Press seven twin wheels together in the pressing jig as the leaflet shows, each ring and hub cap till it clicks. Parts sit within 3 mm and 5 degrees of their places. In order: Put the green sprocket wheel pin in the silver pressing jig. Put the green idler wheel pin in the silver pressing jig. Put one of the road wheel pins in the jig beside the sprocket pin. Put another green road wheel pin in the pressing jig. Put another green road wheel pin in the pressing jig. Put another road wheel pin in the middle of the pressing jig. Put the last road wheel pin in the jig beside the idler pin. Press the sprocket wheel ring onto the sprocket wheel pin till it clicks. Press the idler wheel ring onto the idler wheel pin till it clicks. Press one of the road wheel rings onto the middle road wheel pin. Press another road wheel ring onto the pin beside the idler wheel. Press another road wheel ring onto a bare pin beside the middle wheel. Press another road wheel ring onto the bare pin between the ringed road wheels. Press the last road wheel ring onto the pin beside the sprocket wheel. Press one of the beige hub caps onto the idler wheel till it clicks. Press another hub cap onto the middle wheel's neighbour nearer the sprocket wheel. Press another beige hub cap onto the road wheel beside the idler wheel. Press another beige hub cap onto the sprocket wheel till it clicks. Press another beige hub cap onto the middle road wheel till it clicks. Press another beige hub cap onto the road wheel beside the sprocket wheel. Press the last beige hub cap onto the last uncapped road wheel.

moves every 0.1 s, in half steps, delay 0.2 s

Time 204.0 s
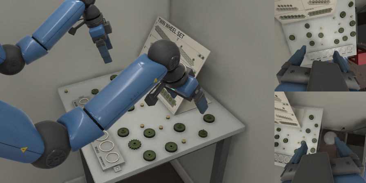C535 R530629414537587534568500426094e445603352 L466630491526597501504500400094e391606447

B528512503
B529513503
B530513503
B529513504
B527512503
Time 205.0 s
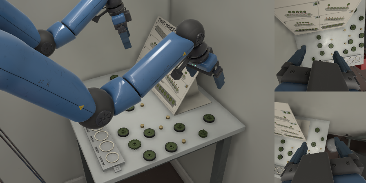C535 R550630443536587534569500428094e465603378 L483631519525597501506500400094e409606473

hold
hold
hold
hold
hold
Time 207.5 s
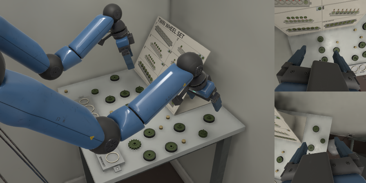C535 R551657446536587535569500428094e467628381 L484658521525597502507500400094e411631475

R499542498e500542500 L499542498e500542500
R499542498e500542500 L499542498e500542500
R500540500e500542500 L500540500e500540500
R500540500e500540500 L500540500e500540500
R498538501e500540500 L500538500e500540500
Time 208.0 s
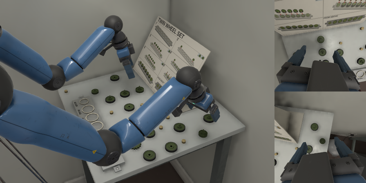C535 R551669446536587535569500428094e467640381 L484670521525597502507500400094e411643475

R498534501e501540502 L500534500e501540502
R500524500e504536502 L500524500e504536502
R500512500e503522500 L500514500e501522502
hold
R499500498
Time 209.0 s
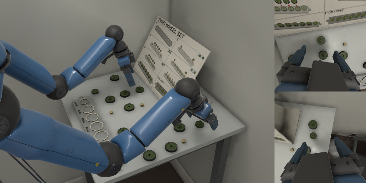C535 R551678446536587535569500428094e468652382 L484679521525597502507500400094e412654476

R496500488500500500460 L507500500500500497460
R495500474500500500460 L516502501499500496460
R493502458500500500460 L526504500501500494460
R490502447 L533508500502500493500
R486502443500500500460 L534512502501500492500
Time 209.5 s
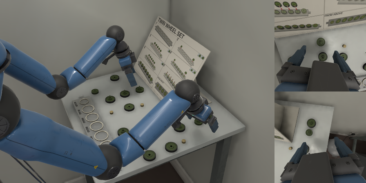C535 R550678442536587535569500428093e467653380 L487679522527596501507500400094e412654476

R486502443500500500460 L531518501501500492460
R489502450500500500466 L521520501501500492460
R492502460 L511518501500500493472
R494502472 L506514501500500493500
R495502481 L502510499501500494500
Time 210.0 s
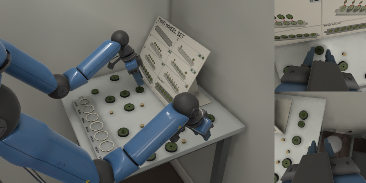C535 R547678427536587535569500428024e462659372 L495684522534594502507500400033e413653476

R499500488 L499506498500500497500
R498500494 L500504500
hold
hold
hold
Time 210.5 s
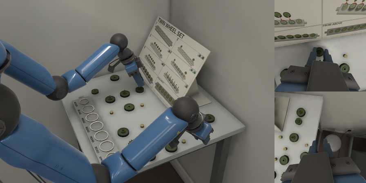C535 R546679423536587535569500428024e460660369 L495686522537593502507500400026e412654475

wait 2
L500508500
L500516500
L499518498
L500518500502500499474
L500514500
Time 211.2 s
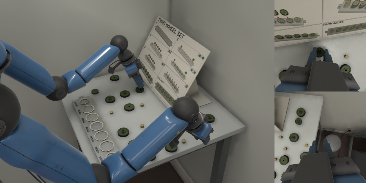C535 R546679423536587535569500428024e460660369 L495688522537593502507500400026e412655475

L499508498
hold
L500500500
hold
hold
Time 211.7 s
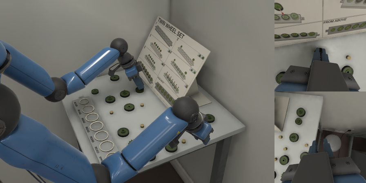C535 R546679423536587535569500428024e460660369 L495691522538593503506500400009e411656474

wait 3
L500488500
L499474498
L497458490
L495450476
L487452447
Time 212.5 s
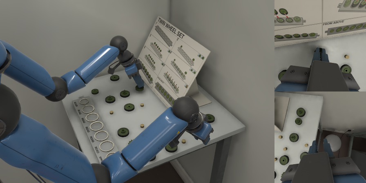C535 R546679423536587535569500428024e460660369 L495687521538593503507500400008e411655474

L478462419
L475480406
L474494401
L475500398
L473502397
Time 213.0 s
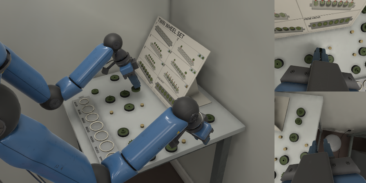C535 R546679423536587535569500428024e460660369 L490677503538593503507501400008e408659467

L472502398
L473500400
L475500398
L475502398
L475502398
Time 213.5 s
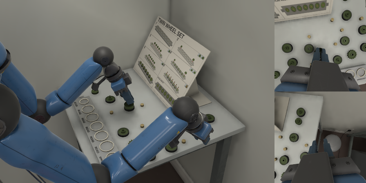C535 R546679423536587535569500428024e460660369 L483677475538593503507501400008e398666454

L473500400
L473500400
L475500398
L475500398
L474502401
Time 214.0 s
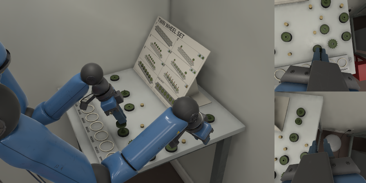C535 R546679423536587535569500428024e460660369 L476677447538593503507501400008e389669445

L477508411
L480512425
L486518443
L489522460
L493522478
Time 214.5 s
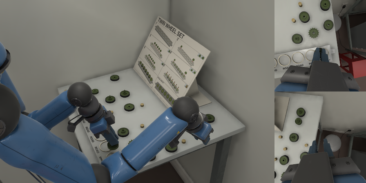C535 R546679423536587535569500428024e460660369 L469679422538593503507501400008e384669440

L498518491
L502512499
L500508500
hold
hold
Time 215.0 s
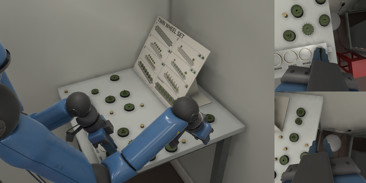C535 R546679423536587535569500428024e460660369 L468684418537593503507500400008e382670440

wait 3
L500506500500500487500
L500512500500500474500
L494510499501500482500
L493506500
R502500499 L497506500499500508500
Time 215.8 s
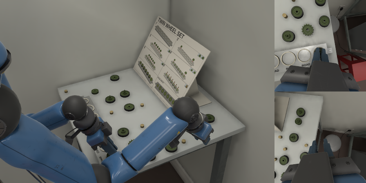C535 R546679423536587535569500428024e460660369 L469686418546589503507500400008e375670442

L500508500499500518514
L500508500499500518500
L500506500500500513500
L500502500
L500500500500500503500
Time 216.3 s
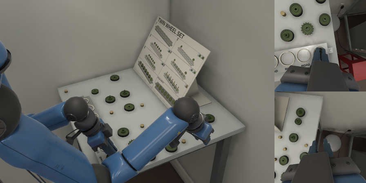C535 R546679423536587535569500428024e460660369 L468688418540591503507500400008e378670442

L500498500
hold
hold
R500498497 L500488500
R505496494 L503476500
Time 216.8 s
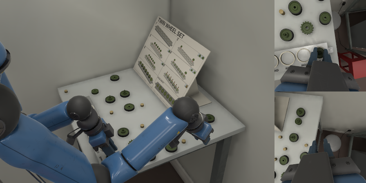C535 R546679423536587535569500428024e460660369 L468688418537593503507500400022e380670441

R510498490 L514468505
R515500486 L530464512500500497500
R519500483 L555470526
R524500479 L578480536500500497500
R526500478 L589490540501500494500
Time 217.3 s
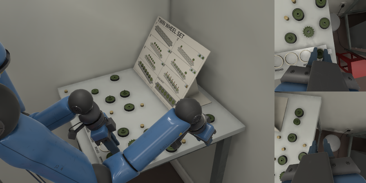C535 R548678421536587535569500428024e461660369 L472681419538592503507500400022e385669440

R524500479 L590496542501500494500
R520500480 L590498542
R517498482 L592498540501500494500
R513500487 L592498540
R511500491 L590500542501500494500
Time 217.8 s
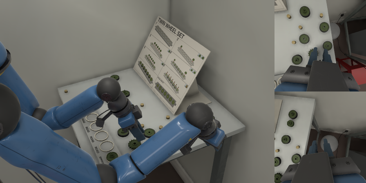C535 R555679415536587535569500428024e465658367 L495679430541591503507500400022e403664439

R508500494 L590500542501500494500
R505500494 L589498540501500494500
L592498540501500494500
L592498540501500494500
R500498500 L591498539501500494500
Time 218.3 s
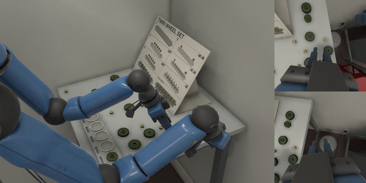C535 R557679413536587535569500428024e467657366 L521679442544590503506500400022e420656443

L588502538501500494500
L578506536501500494500
L567510532499500496500
L551516521499500496500
L537522515
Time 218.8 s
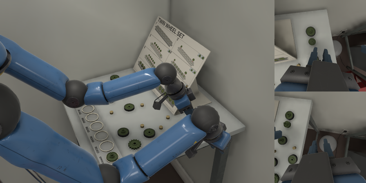C535 R558679412536587535569500428024e467657366 L545679453548588503506500400022e438641447

L518522507500500497500
L507518502
L502512499
L499504498
L499502498
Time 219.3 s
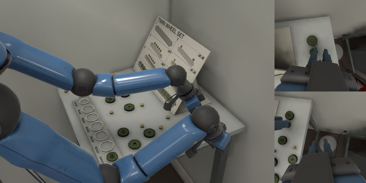C535 R558679412536587535569500428024e467657366 L554685457550587503506500400022e445632449

hold
hold
hold
L498496501
L499492506500498500500
L498492517500490500500
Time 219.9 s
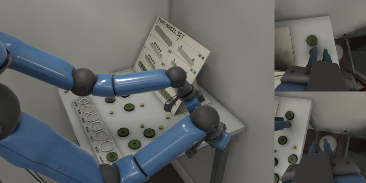C535 R558679412536587535569500428024e467657366 L554685457550587503507500400022e445632449

L497494525500482500500
L497500525500478500500
L497504520500480500500
L499506511500488500500
L500506503
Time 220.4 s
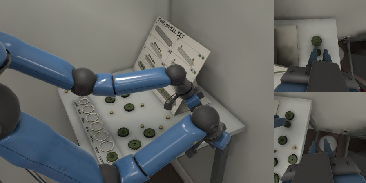C535 R558679412536587535569500428024e467657366 L553684461549587509518500402022e445632450

hold
L500500500
hold
hold
L500506500
L499514498
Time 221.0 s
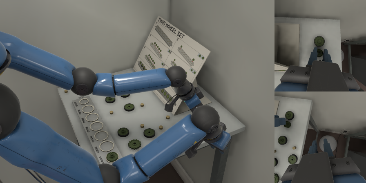C535 R558679412536587535569500428024e467657366 L553685463548587511523500403022e445632450

L499518498
L500520500500500500478
L500514500
L498508501
hold
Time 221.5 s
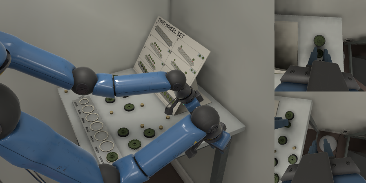C535 R558679412536587535569500428024e467657366 L553690463548587511523500403022e445631450

hold
hold
hold
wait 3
R502500509 L500486500
R502500519 L497472500
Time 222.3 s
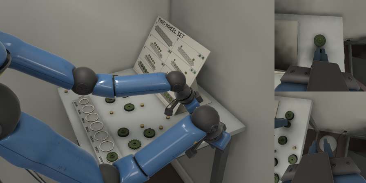C535 R558679412536587535569500428024e467657366 L553690463549587511523500403005e445631450

R503498530 L487456503500498500500
R505498542 L473448508500496500500
R505498552 L446454519500494500500
R504498558 L418468528501492502500
R506496561 L400484534501492502500
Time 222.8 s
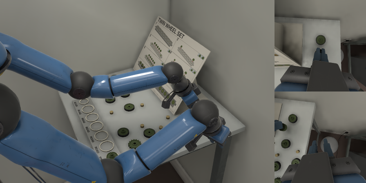C535 R559679420536587535569500428024e468655369 L549680464549586512525500403005e442635450

R506498564 L394494533500492500500
R508498562 L393500535500492500500
R506498561 L394502536501492502500
R506498561 L394502533500492503500
R508498562 L394502533498492501500
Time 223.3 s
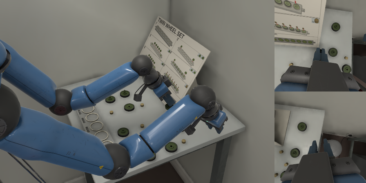C535 R561679437536587535569500428024e473650378 L521677473548586516532500405005e422654452

R508500562 L393502535500492500500
R506500564 L391502536501492502500
R505502562 L393502535501492502500
R506504561 L393502535501492502500
R506508554 L393502535501492502500
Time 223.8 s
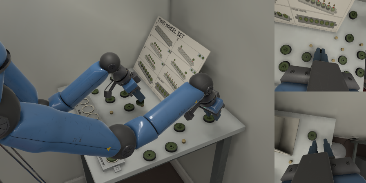C535 R563679455536587535569500428024e477641388 L492677482547586519539500408005e400665452

R506512544 L394502536498492501500
R504516532 L393502535498492501500
R503518520 L394502533501492502500
R500518510 L394502533501492502500
R500512503 L394502533501492502500
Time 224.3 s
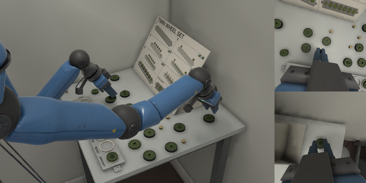C535 R564683467536587535569500428024e481631397 L463677492545586522545499411005e379670448

R500508500 L405506530501492502500
L417512526500492500500
R500502500 L436518522500492500500
L454524515501492502500
L472524509501494502500
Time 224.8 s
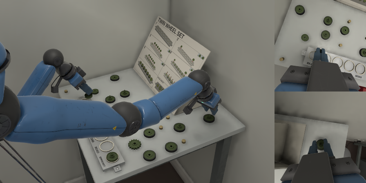C535 R564685468536587535569500428024e481630398 L437679500544586525552499414005e364670438

L488520504500496500500
L497514502500496500500
L498508501
L500504500
hold
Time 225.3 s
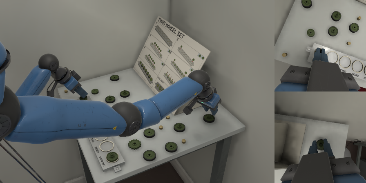C535 R564685468536587535569500428024e481630398 L432684501542587528556500417005e360669432

hold
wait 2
R497506500 L500510500493500510500
R497514500 L501516502486500521500
R498520501 L505514504489500516500
R500520500500500500476 L505508504
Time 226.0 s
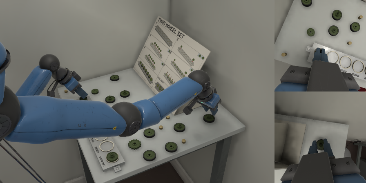C535 R564686468536587535569500428024e481630398 L432685501539588526556500417005e361669434

R499512498 L500504500505500494500
R499506498 L499502498511500484513
L497504500509500485500
L497504500505500491500
L500500500504500495500
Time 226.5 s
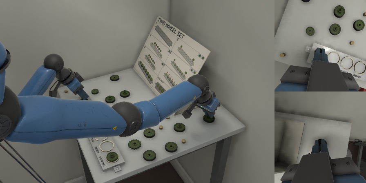C535 R564690468536587535569500428007e481630398 L432687502538589525556500417005e361669434

hold
hold
hold
L500498500
hold
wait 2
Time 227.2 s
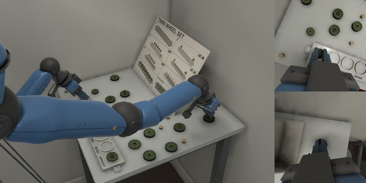C535 R564690468536587535569500428006e481630398 L432688502542586528556500417018e359669431

R500490500 L500494500
R497476500 L500488500
R490456497 L500482500
R480446493 L501476502
R455452484 L512474506500500503500
R428464475 L523474513498500504540
R411480470 L531480517498500504540
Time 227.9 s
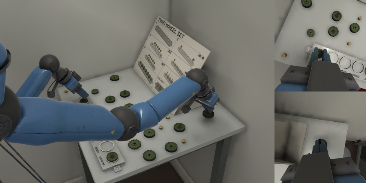C535 R562682468536587535569500428006e479634396 L432684502542586528556500417018e360669433

R404492468 L536486520496500505540
R400498466 L537492522496500505535
R400500466 L538496524496500505500
R400502466 L538498524496500505500
R400502466 L538498524495500506500
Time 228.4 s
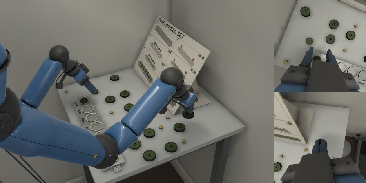C535 R538676459536586535569500428006e462653387 L441679507538589526556500417054e371670445

R400500466 L536498520496500505500
R400500466 L531500517496500505500
R400502466 L523500513496500505500
R400502466 L519498511
R400500466 L513498507498500501500
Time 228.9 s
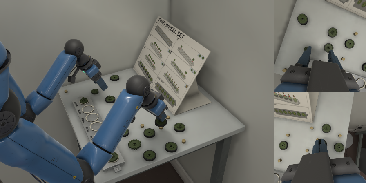C535 R510676450536586535569500428006e444664375 L451679513533592522556500417060e382669455

R400500466 L509500505
R400502466
R400502466 L503500500
R408506470
R422512474
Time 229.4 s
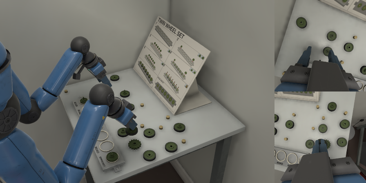C535 R483676440536586535569500428006e429669361 L454679515531593521556500417060e386668458

R440518481
R456522486
R475524491
R488520497
R494514499
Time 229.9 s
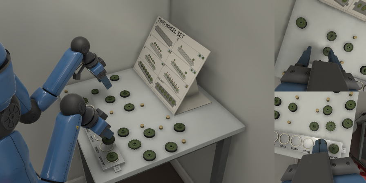C535 R463680433536587535569500428006e422670348 L455679515531593521556500417060e386668458

R500508500
R500504500
R500502500
hold
hold
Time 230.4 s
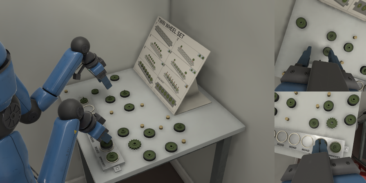C535 R462683433536587535569500428006e421670345 L455679515531593521556500417060e386668458

hold
R500510503490500510500
R501518504483500518500
R504514505487500513500
R504506505495500504500
R501504502505500494500 L500498500
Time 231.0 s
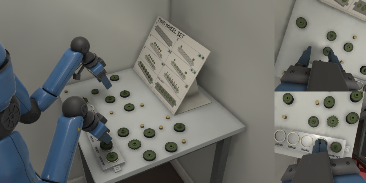C535 R462686433530591529569500428006e422670349 L455679515531593521556500417060e386668458

R499504498513500487514
R499504498513500487500
R499504498508500491500
hold
R500498500502500499500
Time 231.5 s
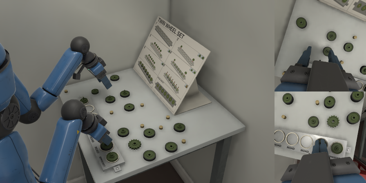C535 R462687433534588533569500428006e421670345 L455679515531593521556500417060e386668458

hold
R499498498
hold
hold
hold
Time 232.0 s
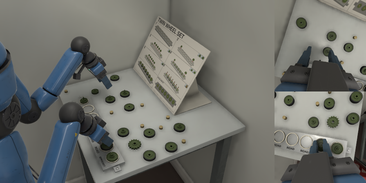C535 R462687433536587535569500428020e421670343 L455679515531593521556500417060e386668458

R500488500
R502476499
R513466497497500502500
R530464492494500505500
R559472488493500508500
R585484483492502509500
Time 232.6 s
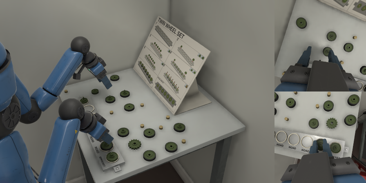C535 R463683433535587534569500428020e421670346 L455679515531593521556500417060e386668458

R597492478492502509500
R597498478492500509500
R597500478489500509500
R595500480489500509500
R584500481490500507500
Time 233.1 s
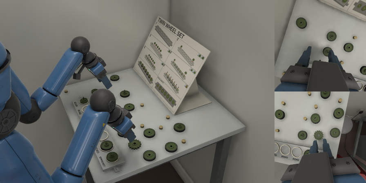C535 R485678428528592528569501428020e430670359 L455679515531593521556500417060e386668458

R569500485490500507500
R551500488493500508500
R535500490494502505500
R521498494
R512498499
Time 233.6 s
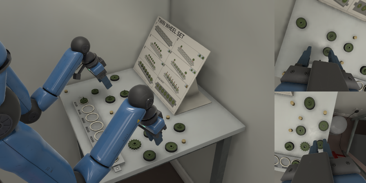C535 R507679423519596519570501428020e444666368 L455679515531593521556500417060e386668458

R504498499500500500500
R502500499
hold
hold
hold
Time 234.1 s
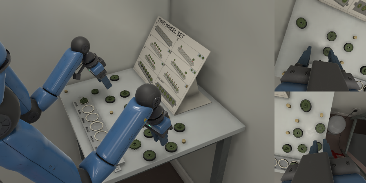C535 R510679423519597518569500428020e447665370 L455679515531593521556500417060e386668458

R498490501e500492500 L500492500e500492500
R500478500e500478500 L500478500e500478500
R500464500e500464500 L500462500e500464500
R499452498e501458502 L499452498e501458502
R499446498e505456504 L499448498e504458505
R500454500e502460503 L500454500e502460503
